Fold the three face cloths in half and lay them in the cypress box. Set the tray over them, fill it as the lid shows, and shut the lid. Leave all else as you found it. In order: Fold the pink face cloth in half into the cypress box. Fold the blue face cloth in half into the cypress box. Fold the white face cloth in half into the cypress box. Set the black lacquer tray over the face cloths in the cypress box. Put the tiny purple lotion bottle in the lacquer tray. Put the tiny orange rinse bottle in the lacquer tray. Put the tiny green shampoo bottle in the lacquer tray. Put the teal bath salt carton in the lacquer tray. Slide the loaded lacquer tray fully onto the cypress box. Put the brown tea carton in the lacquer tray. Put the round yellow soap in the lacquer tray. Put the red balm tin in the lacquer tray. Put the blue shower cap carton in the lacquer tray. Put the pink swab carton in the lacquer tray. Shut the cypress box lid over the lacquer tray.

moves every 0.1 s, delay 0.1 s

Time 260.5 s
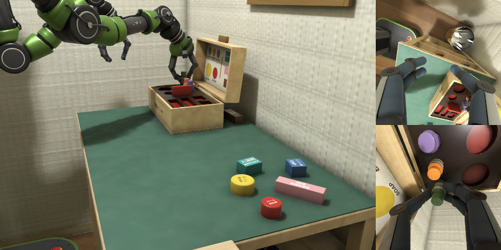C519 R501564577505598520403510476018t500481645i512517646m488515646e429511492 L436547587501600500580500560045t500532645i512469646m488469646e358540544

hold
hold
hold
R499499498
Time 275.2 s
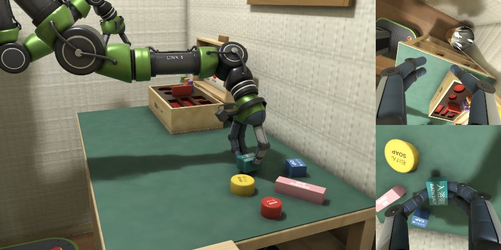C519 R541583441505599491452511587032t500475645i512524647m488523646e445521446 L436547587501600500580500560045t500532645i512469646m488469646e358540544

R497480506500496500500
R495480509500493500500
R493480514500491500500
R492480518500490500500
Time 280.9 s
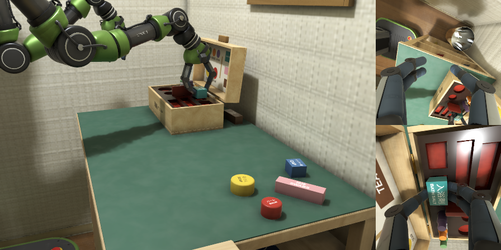C519 R514567538508600501406508467031t500475645i512523646m488523646e430522474 L436547587501600500580500560045t500532645i512469646m488469646e358540544

R499502498500500499500
R499502499
R499503499
R499504500
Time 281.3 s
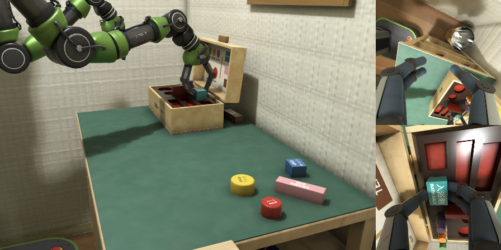C519 R514568538509600501406509467031t500475645i512523646m488523646e429523474 L436547587501600500580500560045t500532645i512469646m488469646e358540544

R499504499
R499505499
R499505499
R499505498
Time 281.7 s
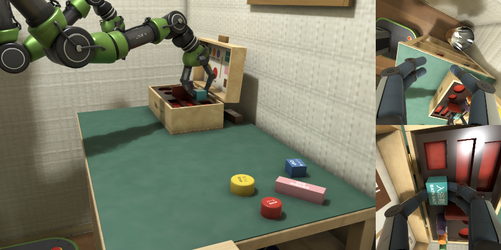C519 R514569538509600501406509467031t500475645i512523646m488523646e429523474 L436547587501600500580500560045t500532645i512469646m488469646e358540544

hold
hold
hold
hold
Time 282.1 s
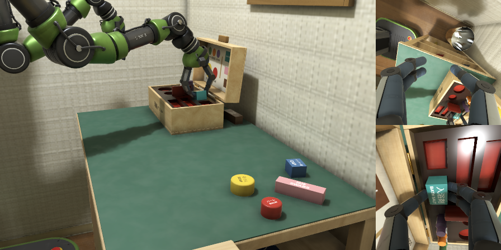C519 R514570539509600501406509467031t500474645i512523646m488523646e429523474 L436547587501600500580500560045t500532645i512469646m488469646e358540544

R499501498
hold
R499501499
hold
R499500500
hold
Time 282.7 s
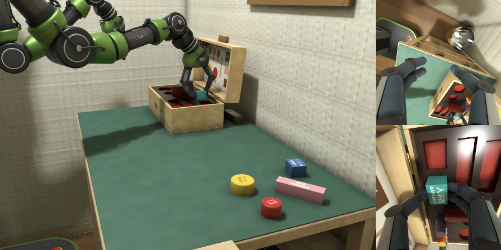C519 R514570539509600501406509467031t500474645i512523646m488523646e429523474 L436547587501600500580500560045t500532645i512469646m488469646e358540544

hold
R499499499501500500500
R499499499502500500500
R499498499504500501500
R499498499505500501500
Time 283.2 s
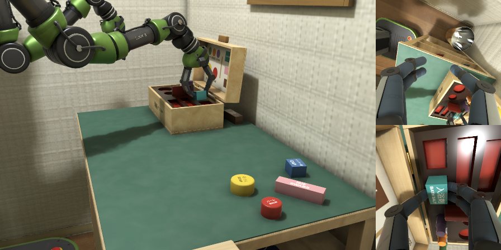C519 R514570539509600501406509467031t500474645i512523646m488523646e429523474 L436547587501600500580500560045t500532645i512469646m488469646e358540544

R499497498505499502500
R500497498505499502500
R500497498505499502500
R500497498505499501500
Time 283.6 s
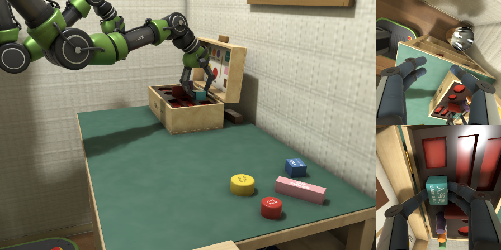C519 R514569539507600506406509467031t500474645i512523646m488523646e429524472 L436547587501600500580500560045t500532645i512469646m488469646e358540544

R499497499505499501500
R499497499
hold
hold
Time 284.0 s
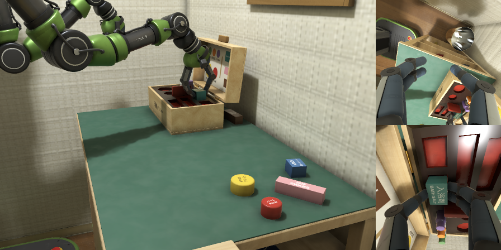C519 R514569539506599511406509467031t500474645i512523646m488523646e428525471 L436547587501600500580500560045t500532645i512469646m488469646e358540544

R500499499501500500500
hold
hold
hold
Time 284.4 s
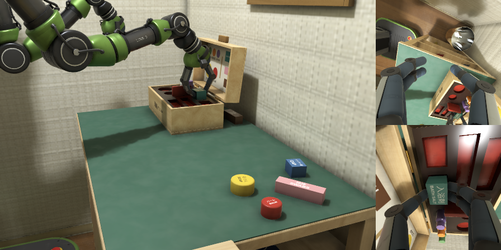C519 R514568539506599512406510467031t500474645i512523646m488523646e428525470 L436547587501600500580500560045t500532645i512469646m488469646e358540544

hold
R499500499
R499502499
R499503499
R499503498
R499502498
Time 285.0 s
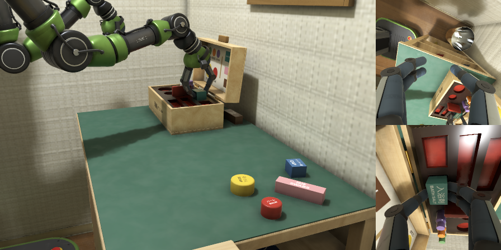C519 R514569539506599512406510467031t500474645i512523646m488523646e428525470 L436547587501600500580500560045t500532645i512469646m488469646e358540544

hold
hold
R499500499
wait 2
Rt500504499i500497499m500497499
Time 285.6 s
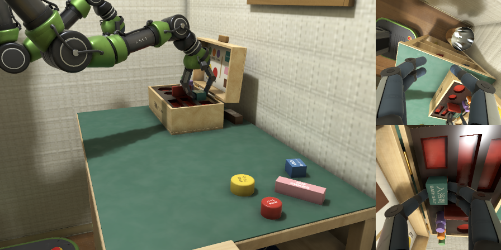C519 R514570538506599512406510467031t500474645i512523646m488523646e428525470 L436547587501600500580500560045t500532645i512469646m488469646e358540544

Rt500499500i500499500m500499500
Rt500498500i500502500m500501500
Rt500497500i500503500m500503500
Ri500503500m500504500
Rt500498500m500503500
Rt500499500i500503500m500503500
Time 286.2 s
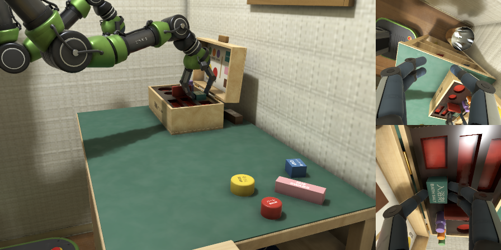C519 R514570538506599512406510467037t500471645i512526646m488526646e428525470 L436547587501600500580500560045t500532645i512469646m488469646e358540544

hold
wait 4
R499498499
R499495499
R499491499
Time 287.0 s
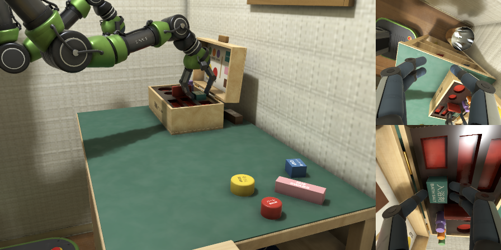C519 R514570538506599512406510467041t500470645i512529646m488529646e428525470 L436547587501600500580500560045t500532645i512469646m488469646e358540544

R499487499
R499484499500501500500
R498483499500502500500
R497483500500504499500
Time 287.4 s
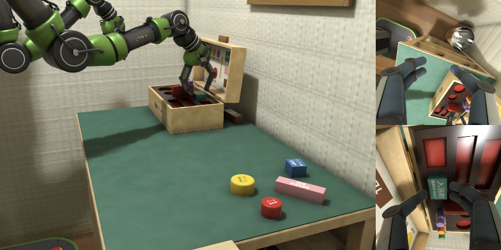C519 R514566538506599512406510467041t500470645i512529646m488529646e428525470 L436547587501600500580500560045t500532645i512469646m488469646e358540544

R496483500499504499500
R495484500499504499500
R495486499499504499500
R496489499
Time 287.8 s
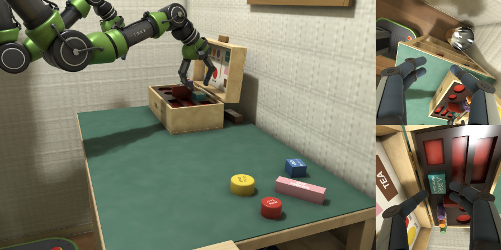C519 R513561538507599511405510471041t500470645i512529646m488529646e428525471 L436547587501600500580500560045t500532645i512469646m488469646e358540544

R497494499500502500500
R498496499
hold
hold
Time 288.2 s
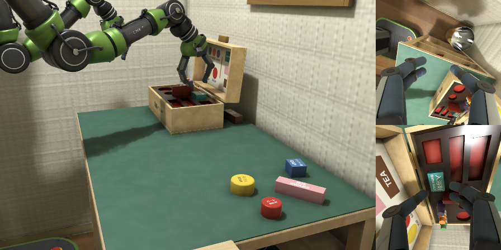C519 R512559538508599511404510473041t500470645i512529646m488529646e428525471 L436547587501600500580500560045t500532645i512469646m488469646e358540544

hold
R498499499500503500500t500503500i500496500m500496500
R497498500500505500500t500504500i500495500m500495500
R495497500501508501500
R495496501501510501500t500504500i500496500m500497500
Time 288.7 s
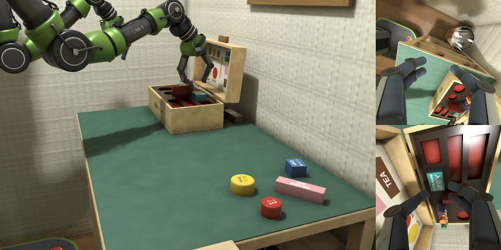C519 R512559538508599511404510476035t500473645i512525646m488525646e427525471 L436547587501600500580500560045t500532645i512469646m488469646e358540544

R494496501501511501500t500502500i500498500
R493496501501512501500
R492496501501514501500t500501500i500498500m500498500
R492495502501515502500i500499500m500499500
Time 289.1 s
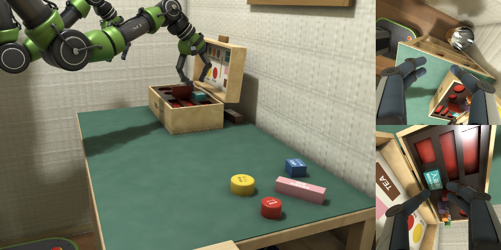C519 R510558539508599511401509487030t500476645i512523646m488523646e427525472 L436547587501600500580500560045t500532645i512469646m488469646e358540544

R492495502501516502500t500502500i500498500m500498500
R492495502502517502500t500500501i500501500m500501500
R491496502502518502500i500501500m500501500
R491497502502519502500m500501500
